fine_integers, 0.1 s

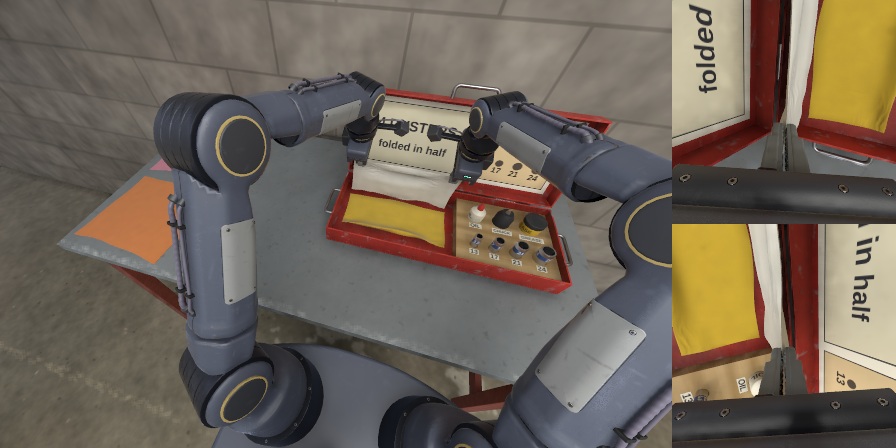R 609 -121 139, 35 0 -94, 94 1 35, 3. L 607 118 139, 35 1 -94, -94 -1 -35, 3. Base. Camera 45 22 590, 59 18 -79, 29 -96 0
60898,-12107,13850,20201,20374,3678,261,60687,11829,13894,-20389,20118,-3634,263,0,0,0

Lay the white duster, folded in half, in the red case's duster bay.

59911,-12119,13067,20109,20271,3850,414,59724,11837,13134,-20284,20022,-3811,461,-1,15,-1
